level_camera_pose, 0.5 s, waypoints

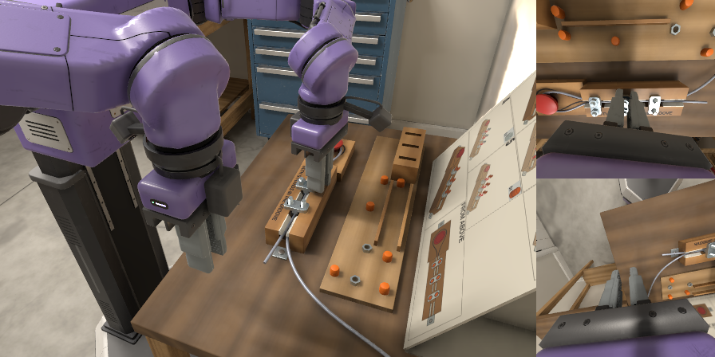R -85 328 306, 0 100 0, 43 0 90, 18. L 64 411 534, 0 100 0, -56 0 -83, 12. Base. Camera 472, -3 60 80, 100 5 0
R479582327500600500543500590018 L516603384500600500444500417012 B500500500

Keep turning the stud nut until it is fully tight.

L514603383500600500401500485027
